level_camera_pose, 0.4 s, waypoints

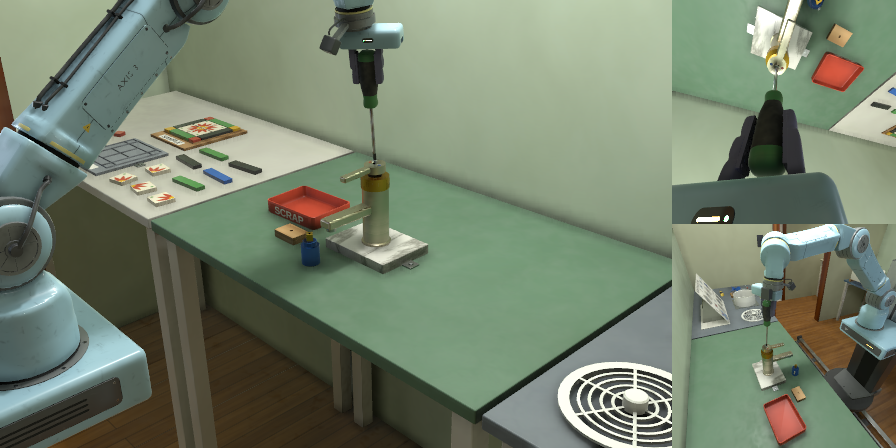R 29 340 1352, 7 99 10, -96 4 27, 29. Base. Camera 680, -2 42 91, 100 4 0
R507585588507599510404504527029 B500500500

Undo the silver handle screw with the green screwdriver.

R508586585502600509414506449000
